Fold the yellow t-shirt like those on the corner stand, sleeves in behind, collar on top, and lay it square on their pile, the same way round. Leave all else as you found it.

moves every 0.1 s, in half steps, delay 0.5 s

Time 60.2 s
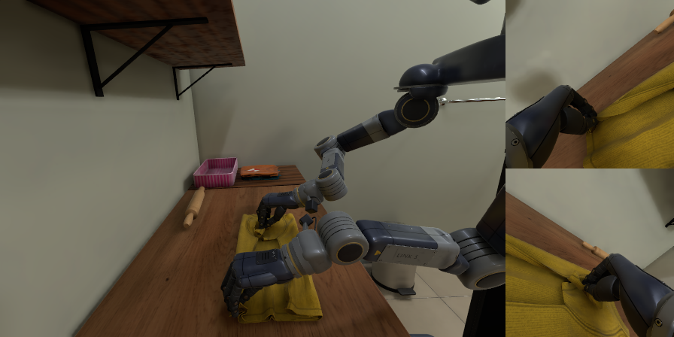C516 R503591412460591514415458531000t514546623i522552626m501551626r488546622l473549609e571547471 L486592345459591502591541495000t515461625i521448626m506449626r488453622l472451609e604580349

L479494501500500492500
L481494501498500491500
L487494501500500494500
L500494500500500500500
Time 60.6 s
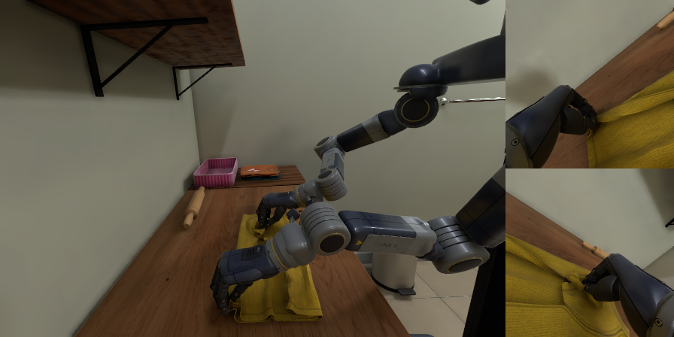C516 R503591412460591514415458531000t514546623i522552626m501551626r488546622l473549609e571547470 L481591345466594502594534495000t515461625i521448626m506449626r488453622l472451609e596575355

L513492497501500504500
L521490497500500506500
L522488495500500508500
L522488495500500508500
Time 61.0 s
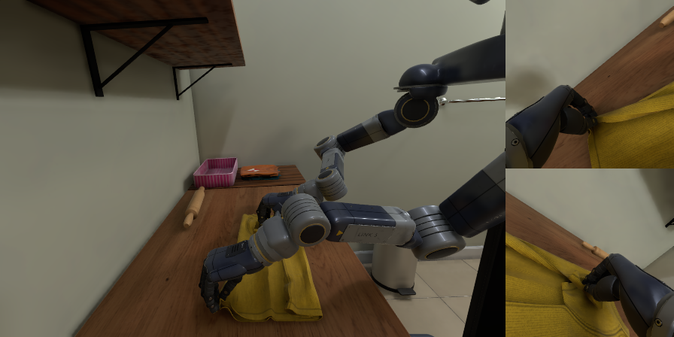C516 R503591412460591514415458531000t514546623i522552626m501551626r488546622l473549609e571547471 L477591346473596501596527495000t515461625i521448626m506449626r488453622l472451609e588570359

L522486495501500511500
L521486497501500511500e529512493
L522486495501500511500
L519486497501500511500
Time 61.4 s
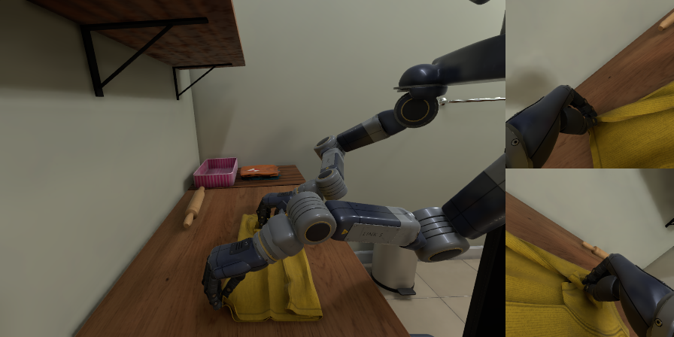C516 R503591412460591514415458531000t514546623i522552626m501551626r488546622l473549609e571547471 L478589346471596501596529495000t515461625i521448626m506449626r488453622l472451609e590571359

L517486496499500510500
L515488498500500508500
L513488497500500508500
L511490497502500509500
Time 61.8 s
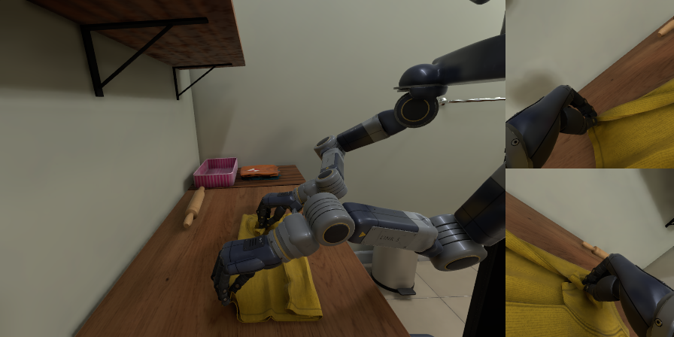C516 R503591412460591514415458531000t514546623i522552626m501551626r488546622l473549609e571547471 L483586345464593502593536495000t515461625i521448626m506449626r488453622l472451609e596575356

L509492498
L506494500500500502500
L502496499500500502500
hold
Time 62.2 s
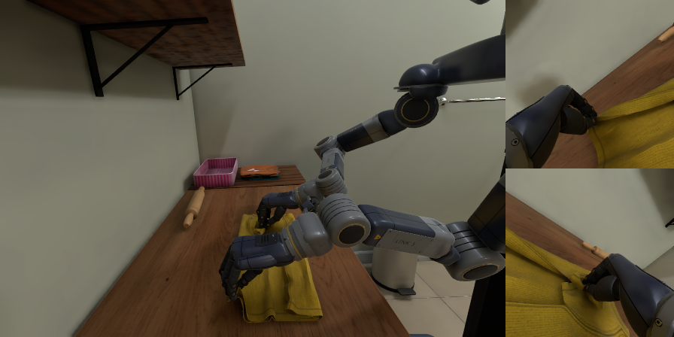C516 R503591412460591514415458531000t514546623i522552626m501551626r488546622l473549609e571547471 L486583345457590502590543495000t515461625i521448626m506449626r488453622l472451609e602578353

L502500499
hold
hold
hold
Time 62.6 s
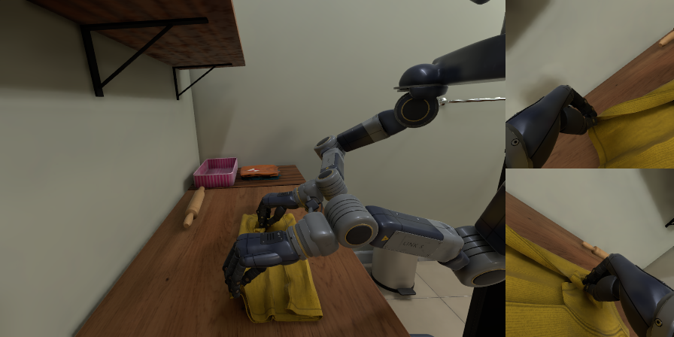C516 R503591412460591514415458531000t514546623i522552626m501551626r488546622l473549609e571547470 L487582344454589502588547495000t515461625i521448626m506449626r488453622l472451609e604579350

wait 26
L500498500
L496502501501500496500
L491506502500500494500
L485510500499500489500
L483510502499500487500
L481510501499500487500
